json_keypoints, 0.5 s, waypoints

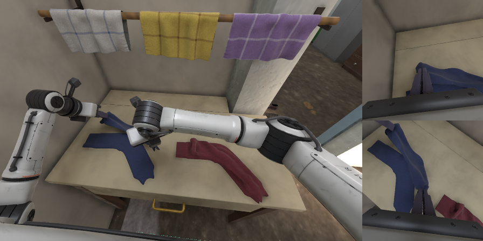R 432 151 871, 32 19 -93, 52 -85 1, 4. L 550 414 873, 57 -1 -82, -1 -100 0, 3. Base. Head 6 49. Camera 148 8 1338, 66 7 -75, 10 -100 0
{"right": {"points": [393.6, 128.3, 982.8, 425.9, 161.1, 871.4, 438.1, 141.0, 871.5]}, "left": {"points": [482.2, 414.4, 971.3, 550.3, 402.0, 872.7, 550.6, 425.0, 872.7]}, "base": [0.0, 0.0, 0.000], "head": [0.099, 0.850]}

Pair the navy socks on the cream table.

{"right": {"points": [373.7, 161.4, 969.9, 404.2, 191.3, 857.3, 414.9, 174.1, 857.5]}, "left": {"points": [457.5, 446.0, 957.3, 526.6, 435.7, 859.2, 526.7, 455.7, 859.2]}}
